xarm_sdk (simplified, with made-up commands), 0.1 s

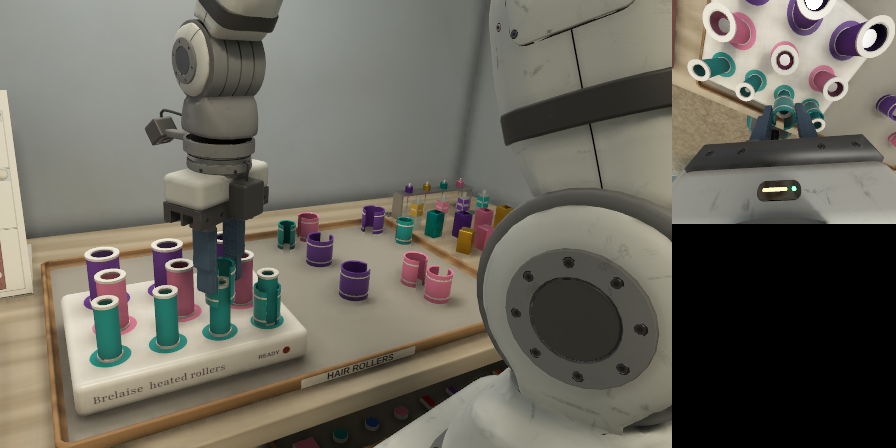R 431 29 121, 1 0 -100, 36 -93 0, 31. Camera -19 276 376, 69 -63 -35, -66 -75 7
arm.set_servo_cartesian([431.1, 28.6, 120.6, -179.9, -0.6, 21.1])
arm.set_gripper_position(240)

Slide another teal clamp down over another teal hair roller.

arm.set_servo_cartesian([431.2, 28.6, 89.4, -180.0, -0.6, 21.1])
arm.set_gripper_position(164)
